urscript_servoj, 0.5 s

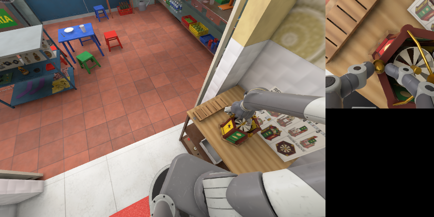R joints 62 42 63 128 113 -43 -23, 561 -70 203, 28 -5 -96, 1 -100 6, 16, tips 0 -20 175, 30 94 176, 0 19 177, -30 94 176. Torso joints 859. Base. Camera 24 184 925, 47 22 -86, 41 -91 -1
servoj([1.0783, 0.7366, 1.1074, 2.2341, 1.9679, -0.7527, -0.4007])
rq_move(229)
set_thumb([0.000, -0.020, 0.175])
set_index([0.030, 0.094, 0.176])
set_middle([0.000, 0.019, 0.177])
set_ring([-0.030, 0.094, 0.176])
set_torso([0.859])
set_base([0.000, 0.000, 0.0000])

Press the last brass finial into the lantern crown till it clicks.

servoj([1.2021, 0.7423, 1.3220, 2.1129, 2.2943, -0.9675, -0.7777])
rq_move(183)
set_thumb([0.000, -0.034, 0.176])
set_index([0.030, 0.114, 0.165])
set_middle([0.000, 0.032, 0.178])
set_ring([-0.030, 0.118, 0.163])
set_base([0.000, 0.000, -0.0002])
